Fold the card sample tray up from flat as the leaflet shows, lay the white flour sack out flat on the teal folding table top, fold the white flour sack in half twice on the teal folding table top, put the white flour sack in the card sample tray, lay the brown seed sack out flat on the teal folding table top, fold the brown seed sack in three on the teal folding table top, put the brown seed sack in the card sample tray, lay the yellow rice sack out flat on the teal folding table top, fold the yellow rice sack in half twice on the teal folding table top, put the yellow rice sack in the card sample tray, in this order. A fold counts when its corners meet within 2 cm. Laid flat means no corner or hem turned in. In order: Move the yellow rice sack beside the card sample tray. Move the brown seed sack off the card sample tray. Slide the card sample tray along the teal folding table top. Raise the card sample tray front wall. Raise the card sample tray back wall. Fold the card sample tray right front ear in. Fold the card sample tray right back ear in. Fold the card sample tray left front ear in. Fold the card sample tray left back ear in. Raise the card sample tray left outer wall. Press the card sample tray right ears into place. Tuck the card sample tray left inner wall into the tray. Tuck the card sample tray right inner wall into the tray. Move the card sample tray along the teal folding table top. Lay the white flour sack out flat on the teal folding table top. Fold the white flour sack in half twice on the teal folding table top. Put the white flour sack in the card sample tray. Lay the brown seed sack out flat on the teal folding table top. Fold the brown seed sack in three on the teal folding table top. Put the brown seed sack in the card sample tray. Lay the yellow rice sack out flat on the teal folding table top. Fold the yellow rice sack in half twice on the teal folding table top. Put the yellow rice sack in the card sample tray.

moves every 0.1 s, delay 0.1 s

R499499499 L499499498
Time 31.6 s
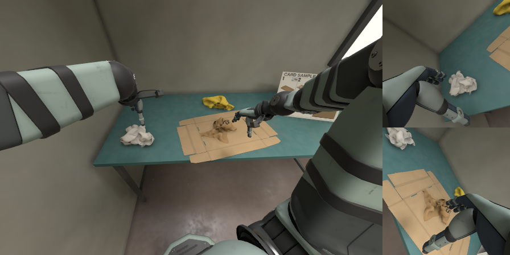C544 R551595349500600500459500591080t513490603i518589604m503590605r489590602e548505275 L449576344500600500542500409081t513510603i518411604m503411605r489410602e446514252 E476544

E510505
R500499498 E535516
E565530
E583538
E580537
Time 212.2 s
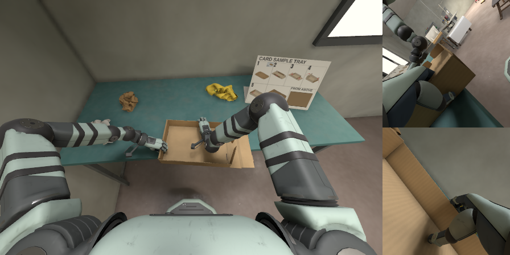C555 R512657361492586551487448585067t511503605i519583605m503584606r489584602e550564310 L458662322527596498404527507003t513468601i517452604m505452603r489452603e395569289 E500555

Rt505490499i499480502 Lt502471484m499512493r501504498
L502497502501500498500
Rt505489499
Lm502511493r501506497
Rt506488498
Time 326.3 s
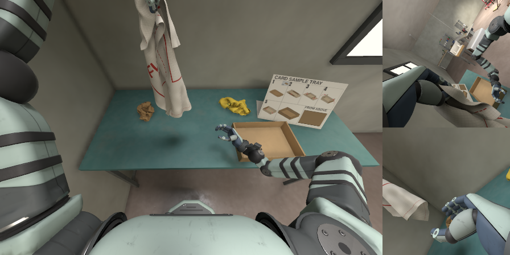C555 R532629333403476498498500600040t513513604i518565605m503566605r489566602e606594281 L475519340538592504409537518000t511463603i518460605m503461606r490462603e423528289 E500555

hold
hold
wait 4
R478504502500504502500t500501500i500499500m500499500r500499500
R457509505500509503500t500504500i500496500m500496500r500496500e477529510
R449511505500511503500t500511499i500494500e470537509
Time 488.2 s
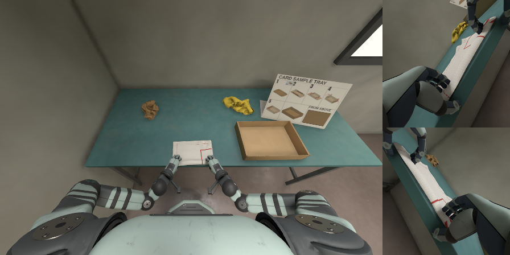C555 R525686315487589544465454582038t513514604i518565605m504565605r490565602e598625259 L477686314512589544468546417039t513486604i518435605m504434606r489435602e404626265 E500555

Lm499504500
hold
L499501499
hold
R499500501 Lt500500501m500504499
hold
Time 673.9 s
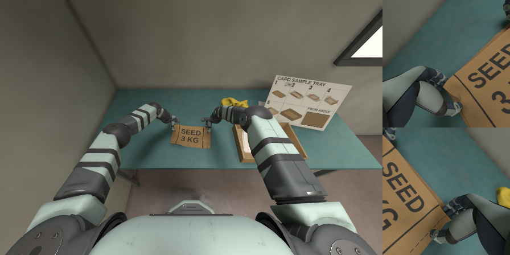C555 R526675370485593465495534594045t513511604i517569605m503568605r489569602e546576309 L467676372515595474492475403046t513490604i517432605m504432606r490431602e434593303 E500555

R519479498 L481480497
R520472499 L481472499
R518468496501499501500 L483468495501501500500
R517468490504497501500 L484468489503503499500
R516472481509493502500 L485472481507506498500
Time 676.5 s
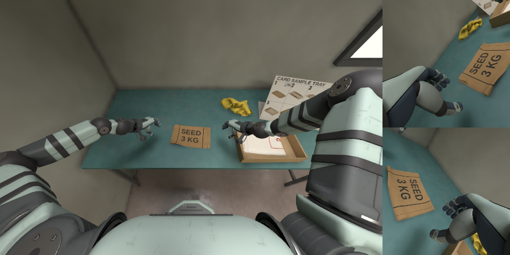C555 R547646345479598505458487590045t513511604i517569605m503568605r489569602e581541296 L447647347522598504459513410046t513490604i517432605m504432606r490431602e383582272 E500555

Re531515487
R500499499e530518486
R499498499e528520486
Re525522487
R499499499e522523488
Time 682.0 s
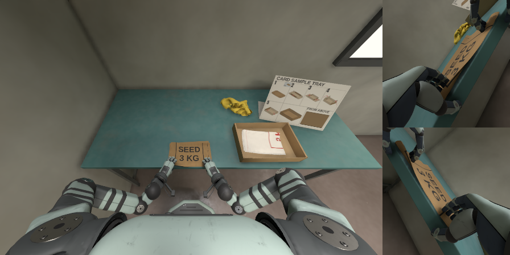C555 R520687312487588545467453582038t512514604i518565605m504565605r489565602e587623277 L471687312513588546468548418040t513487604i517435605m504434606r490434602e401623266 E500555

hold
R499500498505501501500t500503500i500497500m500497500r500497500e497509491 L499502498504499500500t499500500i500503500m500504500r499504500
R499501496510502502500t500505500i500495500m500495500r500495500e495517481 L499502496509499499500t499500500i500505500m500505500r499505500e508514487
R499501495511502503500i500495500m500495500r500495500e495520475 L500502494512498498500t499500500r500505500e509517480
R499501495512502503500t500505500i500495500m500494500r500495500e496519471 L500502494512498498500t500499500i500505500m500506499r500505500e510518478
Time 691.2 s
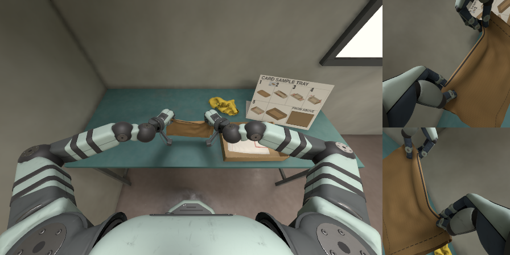C555 R518627349492590543457458580000t512532604i518543606m503542607r489540602e603590287 L472628349507590544458542420000t515468603i518456605m503462606r490462602e391590281 E500555

B496436499
B496435499
B496435500
B496437500
B496440499
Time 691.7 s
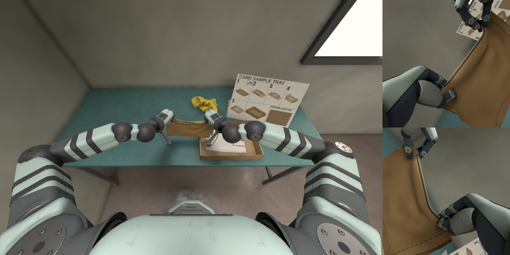C555 R518627349492590543457458580000t512532604i518543606m503542607r489540602e601590287 L472628349507590544458542420000t515468603i518456605m503462606r490462602e390590281 E500555

B496444499
B497448500
B497454500
B497461499
B498468499
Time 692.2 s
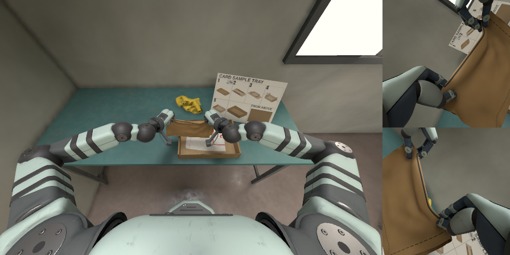C555 R518627349492590543457458580000t513532604i518543606m503542607r489540602e601590287 L471628349507590544458542420000t515468603i518456605m503462606r490462602e389590281 E500555

B499477500
B499485500
hold
hold
hold
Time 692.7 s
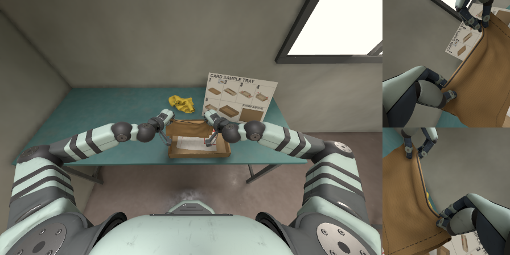C555 R517627349492590543457458580000t513532604i518543606m503542607r489540602e600590287 L471628349507590543458542420000t515468603i518456605m503462606r490462602e389590281 E500555

hold
hold
hold
hold
hold
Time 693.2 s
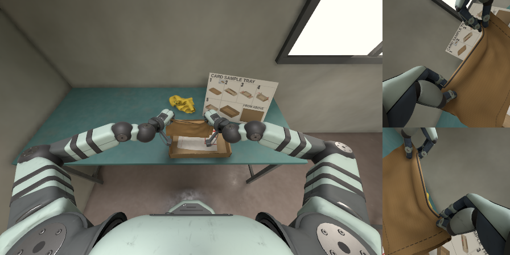C555 R518627349492590543457458580000t513532604i518543606m503542607r489540602e602590287 L472628349507590543458542420000t515468603i518456605m503462606r490462602e390590281 E500555

R510502486499501499500 L510502482498499501500
R520505473497501498500 L521506466497498502500
R523506471497501498500 L523506464497498502500
R521505475497501499500 L521505468497499501500
R517505479497501499500 L518505474497499501500m502513491e534496528
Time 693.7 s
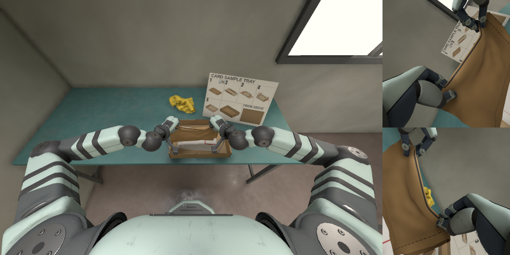C555 R525629341495591541457461582000t513532604i518543606m503542607r489540602e608589281 L479630338504591540459539417000t515468603i518456605m503462606r490462602e396591286 E500555

R512506484497501498500 L512507481497499502500e537491529
R509509488497501498500 L508508486497498502500e536491525
R507509490498501499500 L510509486497499501500e538478525
R507511491497501498500 L508512487496499501500e538456524
R504522495495502498500 L502522494495497503500e525464516
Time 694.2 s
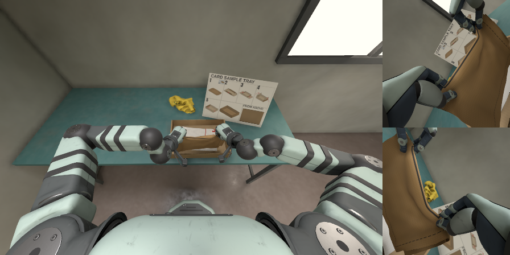C555 R532633332497593536458466584000t513532604i518543606m503542607r489540602e612588275 L486634328502593536459534415000t515468603i518456605m503462606r490462602e414586300 E500555

R500530502494503497500 L498530503494496504500e507490503
R497530514492504496500 L498530513491495504500i498525485e498504499
R496525524490504495500e476508528 L498525523489495504500e497505498
R497521531488505494500e472506532 L500521530488495504500e504503502
R499521532488505495500 L501521532488495504500e509504503
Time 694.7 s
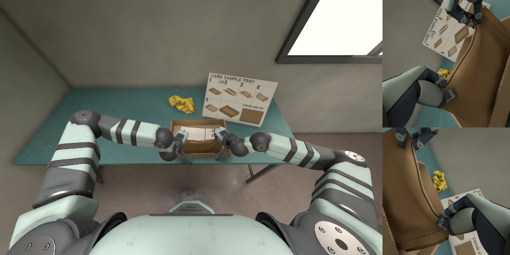C555 R532647337505597523462481590000t513532604i518543606m503542607r489540602e606592282 L486648332493597523464519409000t515468603i518456605m503462606r490462602e420578304 E500555

R500521531489504496500 L502522531489496504500e512506504
R500523529490504496500 L501523529490497503500e515509502
R499524528491504496500 L500523528490497503500e518510503
R498524528491503496500 L500524528491496503500
R499522526492503497500 L500522526492497502500
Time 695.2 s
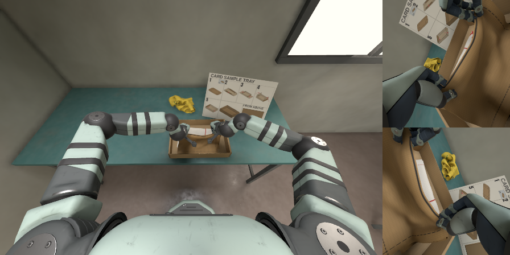C555 R532660353514599501469503595000t513532604i518543606m503542607r489540602e590595294 L486661348486599501471497404000t516468603i518456605m503462605r490462602e427581305 E500555

R500519524494503498500i497472483 L500520523493498502500
R500519521495502498500 L500518521495498502500
R499517521495502498500 L500517520495498502500
R499516519495502498500 L499517519495498501500
R500514517496502499500 L499514517497498501500
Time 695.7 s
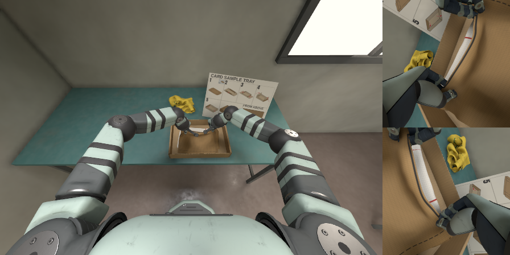C555 R532672365518598487474517595000t513532604i518543606m503542607r489539602e574596301 L486673360482597487476483405000t516468603i518456605m503463605r490462602e441587306 E500555

R500507509 L499507509498499501500
hold
L499499498501500500500
R500499498501500499500
hold
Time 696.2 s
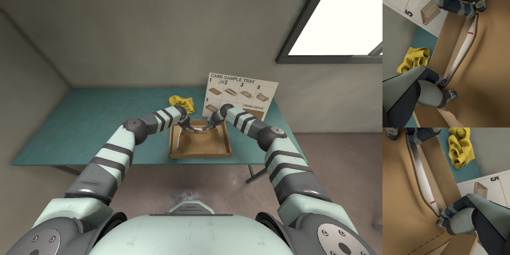C555 R532676370518597483475521595000t513532604i518543606m503542607r489539602e566596303 L486677365481597483477479405000t516468603i518456605m503463605r490462602e449589306 E500555

R499499499
hold
hold
R500498498 L499498498
hold
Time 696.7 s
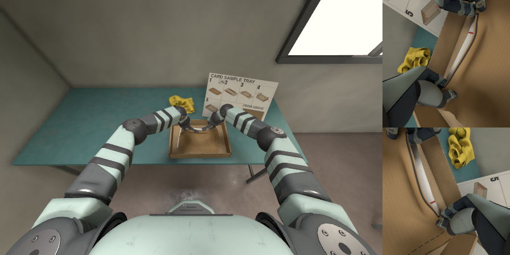C555 R532676370519597484476521595000t513532604i518543606m503542607r489539602e566596303 L486677365481597484477479405000t516468603i518456605m503463605r490462602e449590305 E500555

L498498498
hold
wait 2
Rt506541473 Lt504462475
Rt505536478i498477487m502487491r500502500 Lt503466480i498521489m501508494r499497500
Rt502515493i500497498m500504498r500508500 Lt499486494i499503497m500492500r499487502
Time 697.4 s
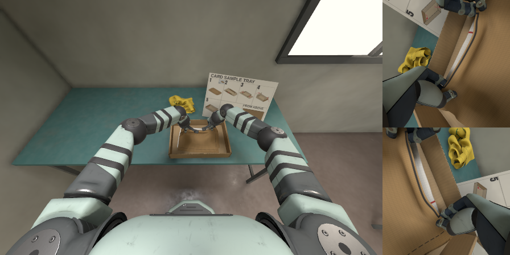C555 R532676370519597484476521595000t513532604i518543606m503542607r489539602e567596303 L486676365482597484477480405000t516467603i518456605m503462605r490462602e448589306 E500555

Rt500489501i500516500m500516499r500523500 Lt497512501i500485500m500477500r498474502
Rt500480501i500521499m501522499 Lt497521502i500480500m500476501r500480500
Rt499476501i499522498m501519498r501513500 Lt497525501i500480500m500482499
R499499498t500486500i500511499m501510499r501508499 Lt499514500i500490500m500490499r502493498
Rt500496500i500503500 Lt500504500i500498500r501495499
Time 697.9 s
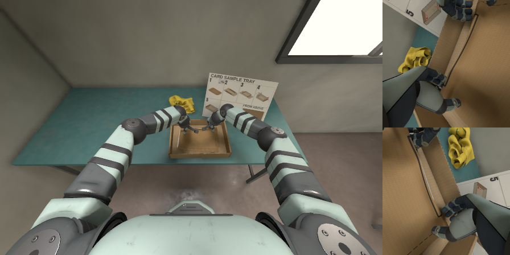C555 R532676370519597484476521595038t513514604i517565605m503565605r489562603e567596303 L486676365481597484477479405038t512486605i518434605m503437605r489439603e448589306 E500555

Rr500504500 L500499498m500498500
hold
hold
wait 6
R500492500501500501500 L499492500501500500500
R500481503504500501500e508497499 L499481503504500499500
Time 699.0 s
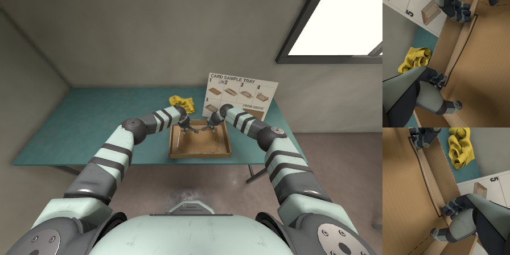C555 R532676370519597484475520595041t513513605i518566605m504566605r489566602e567596303 L486676365481597484477480405041t513487605i518434605m503434605r490434602e448589306 E500555

R502472500507498502500 L498472503507501498500
R503467493508496502500 L496467498508503497500e470486502
R507464485510495503500 L492464492509506497500
R511465476511493504500 L487465486511508497500
R519470470509493503500 L480470479510507497500
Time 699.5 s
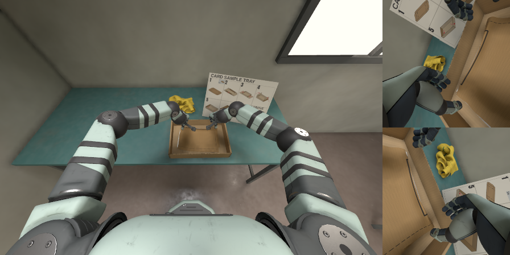C555 R534660367515599500469505595041t513513605i518566605m504566605r489566602e581592300 L484660365485599499470495405041t513487605i518434605m503434605r490434602e435581306 E500555

R527478467506495502500e544495470 L473479471506504497500
R531486466504496502500 L468486467504503498500
R534489466504497502500 L465489466504503498500
R534491466503497502500 L464490466503503498500e452497473
R535490465503497502500 L463490465503503498500
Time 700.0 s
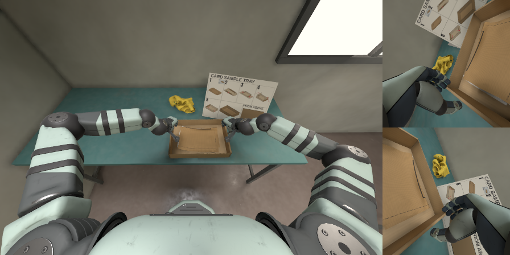C555 R550650351510599512461493592041t513513605i518566605m504566605r489566602e606588282 L468650350489599512463507407041t513487605i518434605m503434605r490434602e408574298 E500555

R534490466504497502500 L464491465504503498500
R534491466504498502500 L465491466504502498500
R526493474503498502500 L474492475503502499500
R511496489 L488496489
R502500499
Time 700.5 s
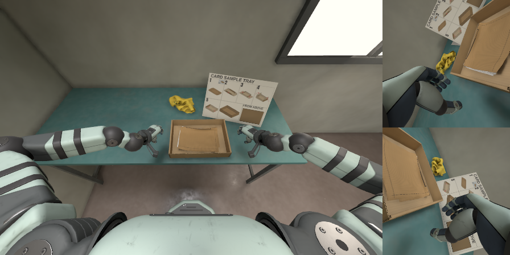C555 R567645336506598519457485589041t513513605i518566605m504566605r489566602e622581259 L452646335493598519459515410041t513487605i518434605m503434605r490434602e385573279 E500555

hold
hold
hold
hold
R500499497 L499499497
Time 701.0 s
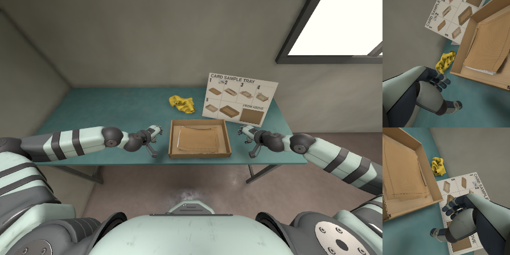C555 R567645336506598519457486589041t513513605i518566605m504566605r489566602e622580257 L452646334493598519459514410041t513487605i518434605m503434605r490434602e385573277 E500555

hold
hold
R497500502499501500500t500501500
R485505513495504500500t500504500i500496500m500496500r500496500
R473511526492508501500t500508500i500493500m500493500r500492500e477518550
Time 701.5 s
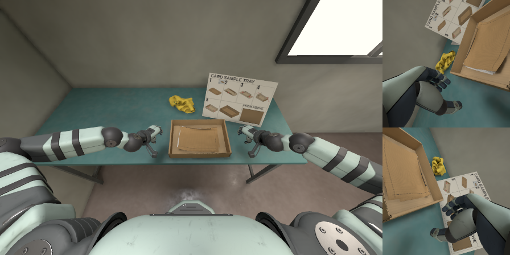C555 R566646337506598517458487590040t513513605i518566605m504566605r489566602e622580258 L452646334493598519459514410041t513487605i518434605m503434605r490434602e384573277 E500555

R466514533490510502500t500510500i500490500m500490500r500490500e468520557
R465513534490510501500t500504499i500498500m500499500r500495500
R466512533490510501500t501518495i500491498m500495499r500495500
R467514531490510501500t500501500i500498500m500498500
R469517529490509501500t499500501i500497500m500496500
